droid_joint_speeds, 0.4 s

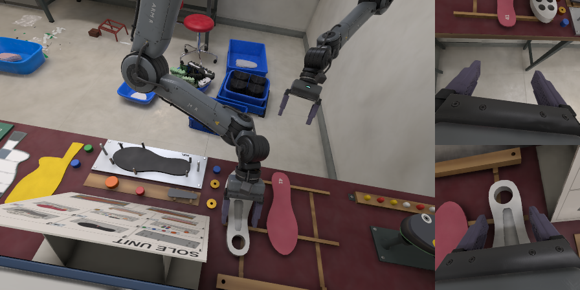R joints -1 28 -41 96 48 -61 -142, 454 -316 46, 53 -40 -75, -60 -80 1, 76. L joints 14 53 -83 126 9 -39 -148, 268 51 112, 43 -54 -72, -78 -62 0, 94. Torso joints 559. Base. Camera 539 -516 646, -45 38 -81, 53 84 10

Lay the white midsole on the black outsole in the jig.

[0.00, -0.03, 0.01, -0.08, -0.06, 0.06, 0.06, 0.19, 0.00, 0.00, 0.00, 0.00, 0.00, 0.00, 0.00, 0.00, 0.000, 0.000, 0.000, 0.000]
